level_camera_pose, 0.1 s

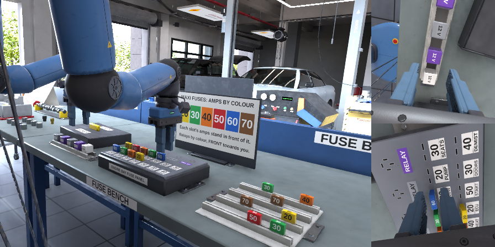R -52 219 808, 1 100 0, -65 1 -76, 24. L -382 193 1004, 0 100 0, 65 0 76, 44. Base. Camera 1176, 1 18 98, 100 -5 0
R487555452501600500435501424024 L404548501500600500565500576044 B500500500

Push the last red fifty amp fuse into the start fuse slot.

R495552442500600500435500424024
